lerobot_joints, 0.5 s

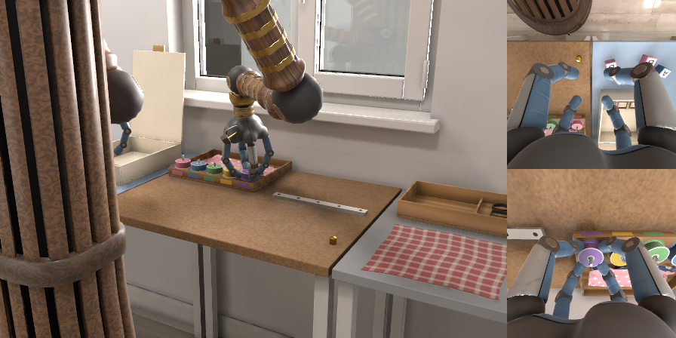R joints 30 35 -81 86 28 -87 6, 649 -28 56, 14 0 -99, 70 71 10, 43, tips 0 -33 179, 31 0 178, 0 29 179, -31 0 179. L joints -92 42 130 136 -31 -104 -100, 359 286 149, 0 0 -100, -71 70 0, 70, tips 0 45 179, 45 0 178, 0 -45 179, -45 0 179. Torso joints 502. Base. Camera -700 -824 560, 82 48 -30, 50 -87 0
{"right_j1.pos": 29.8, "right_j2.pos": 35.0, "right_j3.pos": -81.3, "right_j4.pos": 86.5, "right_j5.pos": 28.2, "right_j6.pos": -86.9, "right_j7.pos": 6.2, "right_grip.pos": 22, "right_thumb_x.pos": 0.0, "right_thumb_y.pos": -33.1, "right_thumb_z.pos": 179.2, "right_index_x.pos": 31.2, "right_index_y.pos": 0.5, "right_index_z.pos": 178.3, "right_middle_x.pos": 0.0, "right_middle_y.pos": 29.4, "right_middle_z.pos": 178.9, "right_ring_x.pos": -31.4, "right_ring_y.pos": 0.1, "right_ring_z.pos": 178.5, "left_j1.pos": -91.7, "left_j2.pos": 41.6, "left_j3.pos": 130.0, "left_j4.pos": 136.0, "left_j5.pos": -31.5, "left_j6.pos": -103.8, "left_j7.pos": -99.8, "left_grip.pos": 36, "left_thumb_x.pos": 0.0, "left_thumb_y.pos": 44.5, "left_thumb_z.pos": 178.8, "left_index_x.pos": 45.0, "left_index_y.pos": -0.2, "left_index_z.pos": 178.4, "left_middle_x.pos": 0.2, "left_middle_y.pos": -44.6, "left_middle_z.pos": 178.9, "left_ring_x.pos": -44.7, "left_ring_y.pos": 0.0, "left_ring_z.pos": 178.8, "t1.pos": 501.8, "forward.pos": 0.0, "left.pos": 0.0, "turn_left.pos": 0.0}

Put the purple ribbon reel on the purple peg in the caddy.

{"right_j1.pos": 29.7, "right_j2.pos": 35.0, "right_j3.pos": -81.2, "right_j4.pos": 86.4, "right_j5.pos": 28.1, "right_j6.pos": -86.8, "right_j7.pos": 6.2, "right_grip.pos": 24, "right_thumb_x.pos": 0.0, "right_thumb_y.pos": -36.0, "right_thumb_z.pos": 178.9, "right_index_x.pos": 34.0, "right_index_y.pos": 0.3, "right_index_z.pos": 178.2, "right_middle_x.pos": 0.0, "right_middle_y.pos": 32.3, "right_middle_z.pos": 178.9, "right_ring_x.pos": -34.1, "right_ring_y.pos": 0.1, "right_ring_z.pos": 178.5, "left_j1.pos": -91.8, "left_j2.pos": 41.6, "left_j3.pos": 130.0, "left_j4.pos": 136.0, "left_j5.pos": -31.5, "left_j6.pos": -103.8, "left_j7.pos": -99.8, "left_grip.pos": 36, "left_thumb_x.pos": 0.0, "left_thumb_y.pos": 45.1, "left_thumb_z.pos": 178.5, "left_index_x.pos": 44.3, "left_index_y.pos": -0.2, "left_index_z.pos": 178.1, "left_middle_x.pos": 0.2, "left_middle_y.pos": -45.1, "left_middle_z.pos": 178.4, "left_ring_x.pos": -45.1, "left_ring_y.pos": 0.0, "left_ring_z.pos": 178.8, "t1.pos": 501.8, "forward.pos": 0.1, "left.pos": 0.0, "turn_left.pos": 0.0}
